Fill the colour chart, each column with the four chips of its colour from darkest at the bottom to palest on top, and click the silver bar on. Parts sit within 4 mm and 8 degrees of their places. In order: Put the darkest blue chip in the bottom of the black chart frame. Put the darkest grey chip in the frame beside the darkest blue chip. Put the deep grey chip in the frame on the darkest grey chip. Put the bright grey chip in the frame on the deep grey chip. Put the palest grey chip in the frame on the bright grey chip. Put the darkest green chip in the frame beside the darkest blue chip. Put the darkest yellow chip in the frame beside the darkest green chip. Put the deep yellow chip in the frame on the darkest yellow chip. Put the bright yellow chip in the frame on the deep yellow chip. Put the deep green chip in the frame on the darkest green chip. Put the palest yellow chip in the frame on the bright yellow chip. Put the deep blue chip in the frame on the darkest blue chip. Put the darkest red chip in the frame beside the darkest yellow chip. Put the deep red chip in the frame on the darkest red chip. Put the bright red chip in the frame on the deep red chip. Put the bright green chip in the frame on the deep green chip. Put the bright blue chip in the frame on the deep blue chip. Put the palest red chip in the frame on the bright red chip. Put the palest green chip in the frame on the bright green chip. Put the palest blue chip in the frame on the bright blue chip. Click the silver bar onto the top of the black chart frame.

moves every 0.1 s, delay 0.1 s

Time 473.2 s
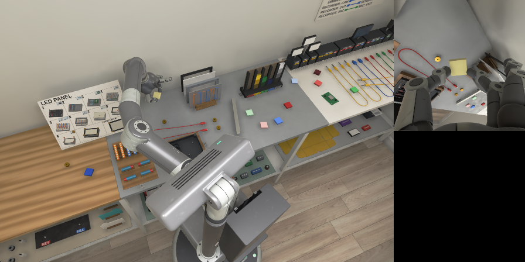C557 R447784495526593525536466587036t500468676i530605672m500527678r470609669e445712382

R544476500508488487500
R545478500508488487500
R545479500508487487500i500498501
R546481500508487487500
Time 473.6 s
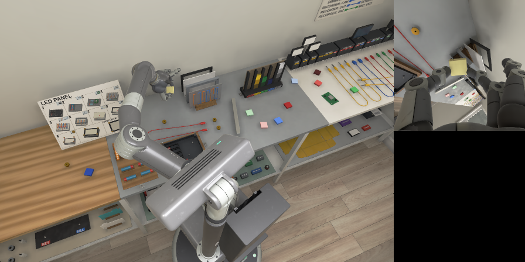C557 R466774496535584542512451587036t500468676i530602673m500527678r470609669e443704370

R547483500508487487500
R548484501508488487500e503488483
R548485501508488487500e506486486
R548486501508487487500e511481490
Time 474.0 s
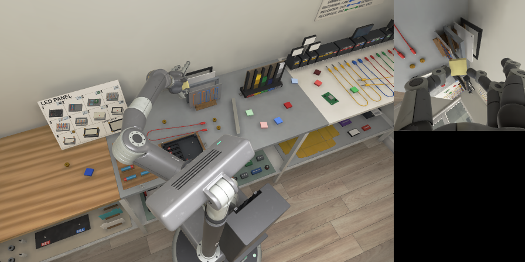C557 R487766496539571559485442580036t500468676i530600674m500527678r470609669e445696361

R549487501508487488500
R550489502508488488500
R550490502508488488500
R550491503508487488500
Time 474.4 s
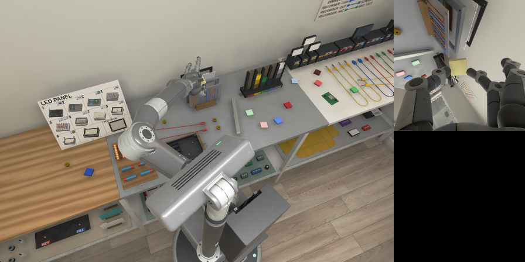C557 R509761497537556574460438568036t500468676i530600674m500527678r470609669e454685359

R550493503508487488500
R551494503508488488500
R548494504508488489500
R544495505507488490500e539487527
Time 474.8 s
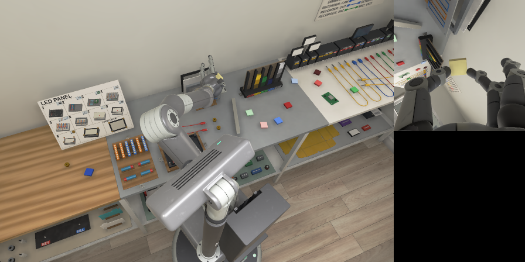C557 R530757499531540586437441550036t500468676i530600674m500527678r470609669e472671367

R543497505507489490500
R542498506506489491500
R542498507506489491500
R544499507507489491500
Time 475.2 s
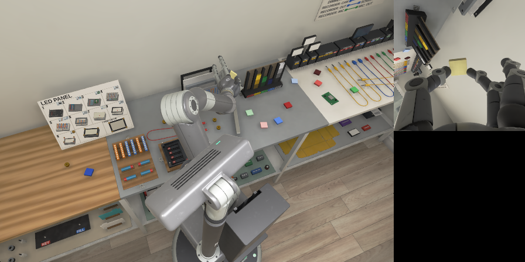C557 R549755502520528594421447532036t500468676i530600674m500527678r470609669e488668380

R543501508507489490500
R543502510506489490500
R544504512506489490500
R544506514507488490500
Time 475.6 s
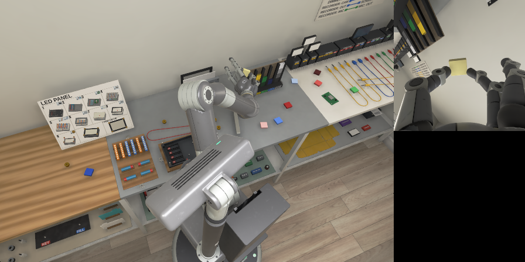C557 R567755506507516598410458514036t500468676i530600674m500527678r470609669e500674398

R544508516507488490500
R543510519507488489500e548537538
R542513523507487489500e551543535
R537517529508487489500
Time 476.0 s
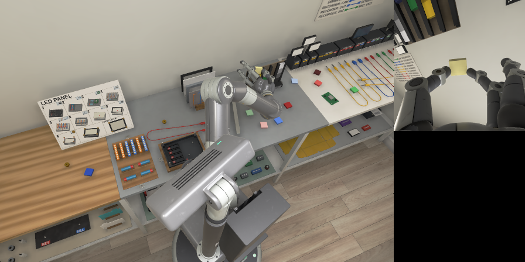C557 R585759514490506599404473492036t500468676i530600674m500527678r470609669e519688416

R531521534508487488500
R521523536507488489500
R510523535507490491500
R501520531506492492500
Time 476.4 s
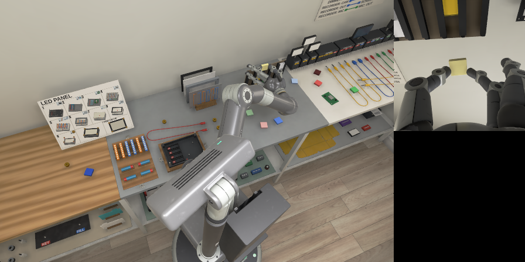C557 R596768529471498596405491471036t500468676i530600674m500527678r470609669e542710427

R497516525504495494500
R496510518502497497500
R496506511501499498500
R498502505501500499500
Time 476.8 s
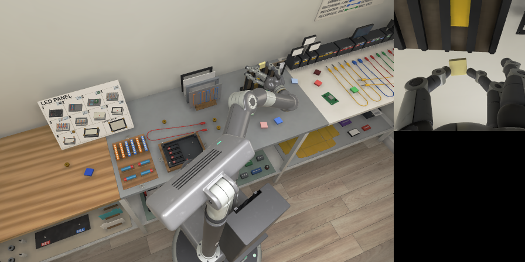C557 R595774538463495593407500463036t500468676i530600674m500527678r470609669e549724430

R498500502
hold
hold
R500500500
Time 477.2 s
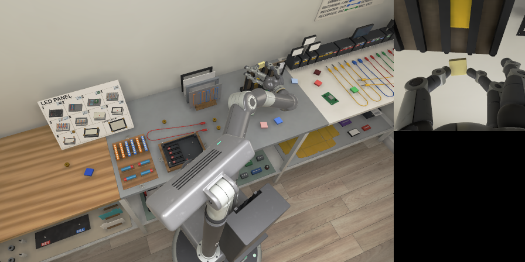C557 R595775539463495593407500463036t500468676i530600674m500527678r470609669e549726431

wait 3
R500503501500500501500
R501507502500499503500
R501508501
R500506500
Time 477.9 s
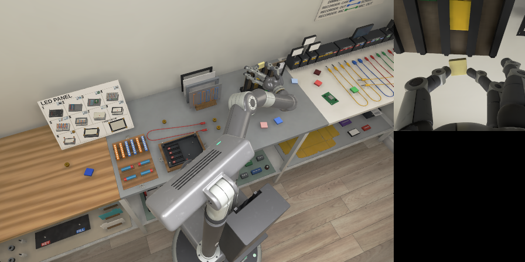C557 R595776540463494593407498463036t500468676i530600674m500527678r470609669e550727431

R498503500500500501500
R498501500499500503500
R500501500497500507500
R502501501495499511500
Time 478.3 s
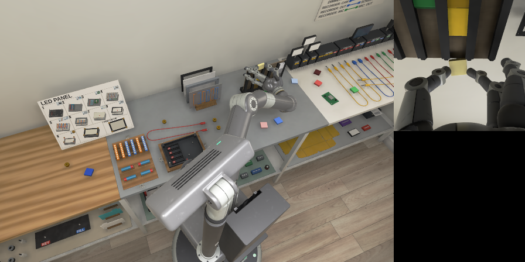C557 R595778540463494593407496462036t500468676i530600674m500527678r470609669e551728431

R502501502497499508500
R500501502
R499503502499500500500
R499503501498500499500
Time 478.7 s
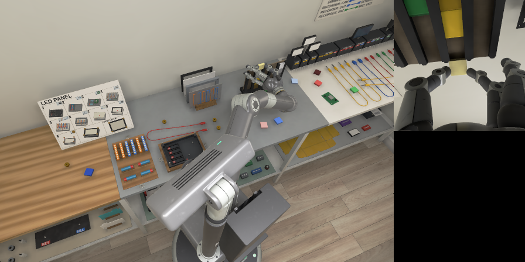C557 R595779541463494593409484462036t500468676i530600674m500527678r470609669e553729430

hold
hold
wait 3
R500501500
R500503500t500504499m500494498r500501499
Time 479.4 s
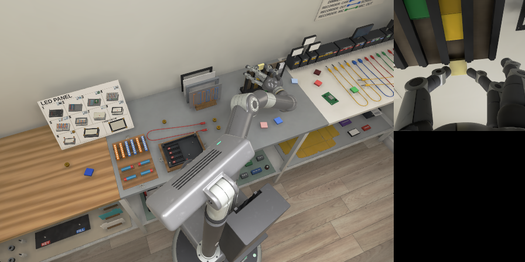C557 R595780541463496593409484462036t500468676i530600674m500527678r470609669e552729431

Rt500501500m500498500
R500501500t500499500m500501500r500501500
Rt500498500m500502500r500502499
R499500498t500496500m500503500
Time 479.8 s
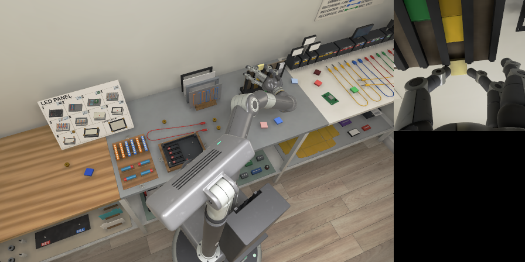C557 R595780541463496593409484462037t500468676i530600674m500528678r470607671e553730431

R496498491499500500500t500495500m500504500e493493501
R491496482498499499500t500490500i500512493m500509500r500508494
R479496474497498496500t500493500i500518489r500509493
R469498470496497495500t500496500i500518488r500512490
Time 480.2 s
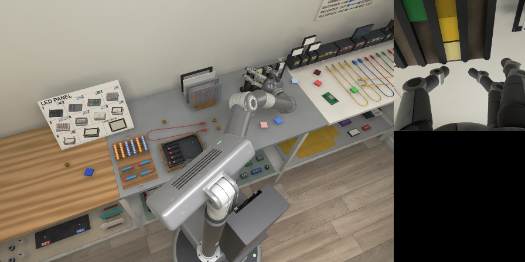C557 R593780537462497593409484462047t500463676i530602673m500533678r470611669e550726431

R461499469495496494500i500513490r500509492
R457500469495495493500i500508493r500507494e466472496
R455501469494494493500e463475495
R454503470494494493500i500503497e462477493
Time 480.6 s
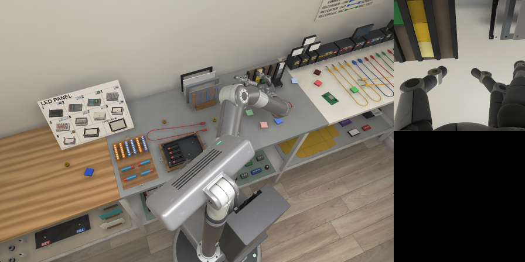C557 R578779523458507591409490459056t500459676i530621660m500538678r470623659e537712429

R453503471494494493500e461479492
R453503472494494493500
R452503472494494492500
R452504472493495492500
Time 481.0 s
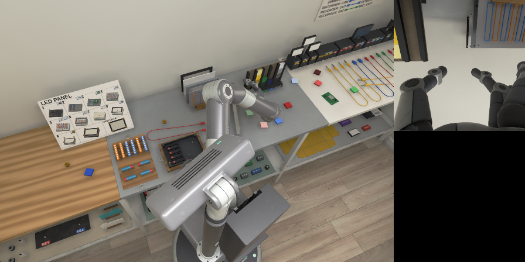C557 R558781510453520586412496453056t500459676i530624657m500539678r470625657e519703425

R452503472493495493500e454487483
R452503473494495493500e453489481
R452504473494495493500e453490478
R452504473493494493500e453491475
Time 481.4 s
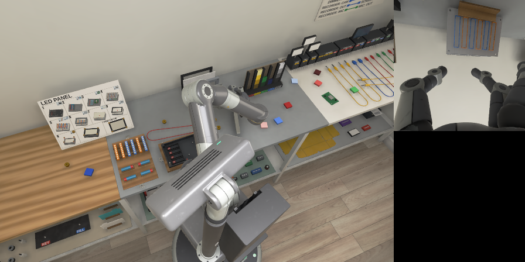C557 R537783497451533581415501448056t500459676i530624657m500539678r470625657e499696417

R452504473493494493500e453493471
R452505474494495493500e453494467
R451505474494495493500e453496463
R452504474494495493500e454498460
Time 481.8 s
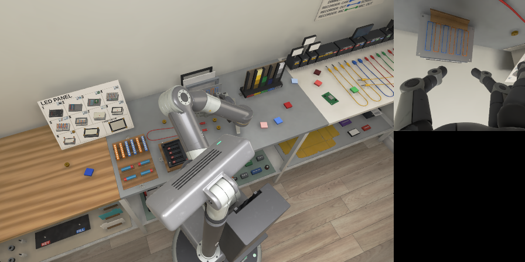C557 R516785485450546573419505441056t500459676i530624657m500539678r470625657e478693404

R452504474494495492500
R452505475494495493500
R452505475494496493500e462504449
R453505475494496493500e463508445
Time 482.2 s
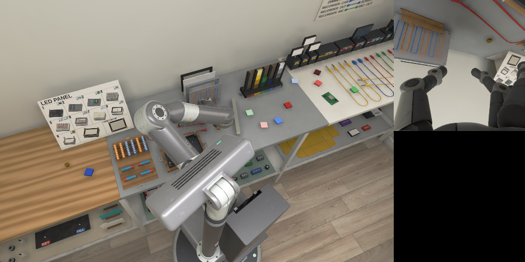C557 R495787473450558565425508435056t500459676i530624657m500539678r470625657e459692385

R452505474494495493500e469508444
R452506474494495493500e474508443
R452506475494496493500e479509444
R451506475493496493500e484510445
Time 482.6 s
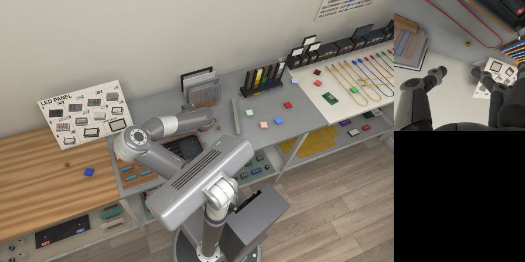C557 R474790461454569556430510429056t500459676i530624657m500539678r470625657e445696360

R451505475494495493500e489510448
R452506475494495493500e493509452
R453506475494496493500e496510456
R452506475494495493500e499508462
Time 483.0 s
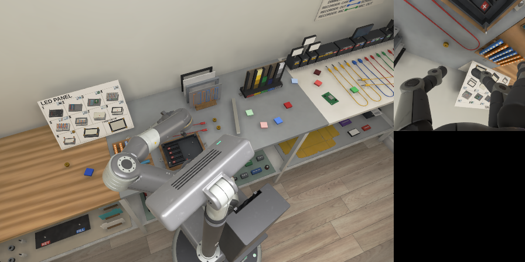C557 R452793449458579546436511424056t500459676i530624657m500539678r470625657e440700336

R451506475494495492500e501507467
R452507476493495492500e500508473
R452507475493495493500e500508478
R452507475494496493500e501507483
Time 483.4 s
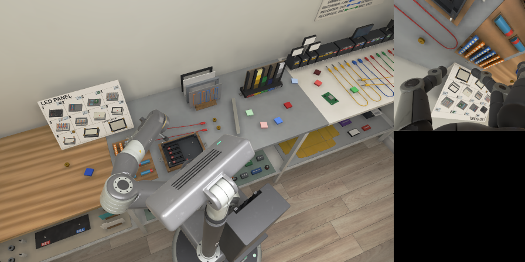C557 R431796438466587535443511419056t500459676i530624657m500539678r470625657e440704321

R451507475494496493500e500507487
R451508475494495493500e498509492
R452508476494495493500e496510498
R453509476493495493500e495509501
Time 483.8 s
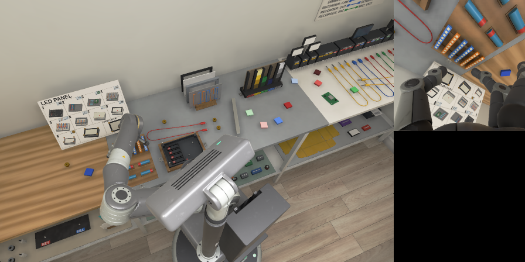C557 R410799427474593525449509414056t500459676i530624657m500539678r470625657e440708315

R452509476493495494500e494510505
R452510476494496494500e493511509
R452510476494496493500e493510512
R452510475494495493500e492511517
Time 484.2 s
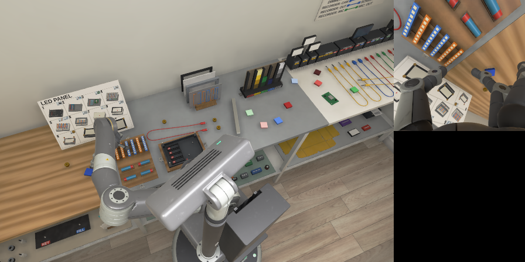C557 R389804415483597515456506410056t500459676i530624657m500539678r470625657e437713316

R453512476493495494500e491514520
R454514477493495494500
R459515480494496494500
R465515483495497496500
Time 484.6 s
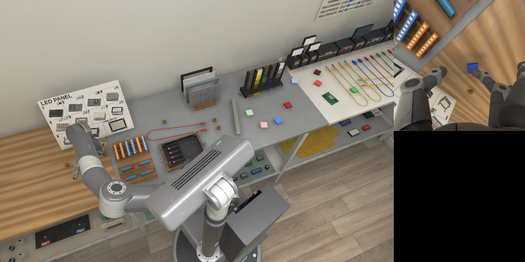C557 R368809404494600505463502407056t500459676i530624657m500539678r470625657e433719325

R475514487497498498500
R484513492498498499500
R491510496498499500500
R495506498
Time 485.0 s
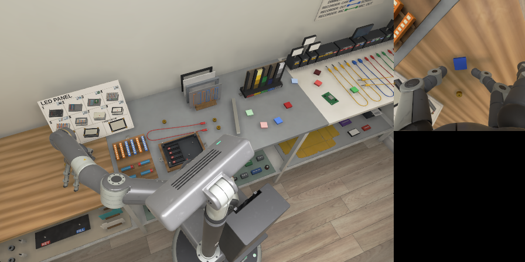C557 R356815398500600500467500406056t500459676i530624657m500539678r470625657e430727334

hold
hold
hold
hold
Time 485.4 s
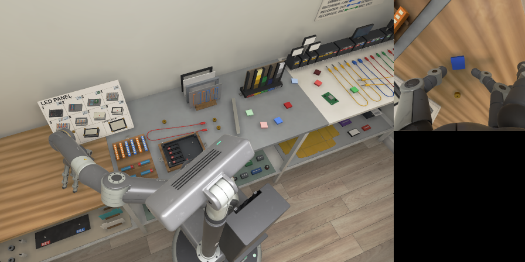C557 R355817397500600499467499406056t500459676i530624657m500539678r470625657e429728335

R500500500
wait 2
R497505501500499499500
R494511503
R495518503500499500500
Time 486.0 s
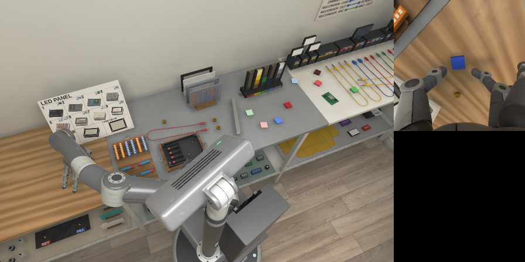C557 R354818397500600499467499406056t500459676i530624657m500539678r470625657e429729336

R498520501t500504500m500495500
R500517500500499500500t500505500m500494500
R500514500t500505500
R500510500t500505500m500494500
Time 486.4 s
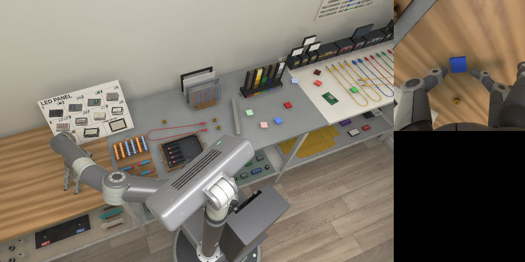C557 R353826398501600499469499405051t500461676i530624657m500535678r470625657e428734339

R500505500t500505500m500494500
Rt500505500m500494500
R500503499t500505500m500494500
Rt500505500m500494500
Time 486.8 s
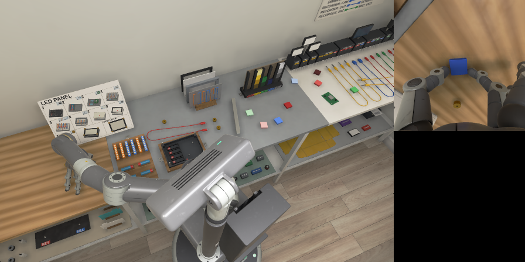C557 R353828398500600499469500405041t500465676i530624657m500529678r470625657e428736339

Rt500505500m500494500
Rt500502499i500500501m500496499
Rt500505498i500497503m500492497r500495504
Ri500493506r500493506
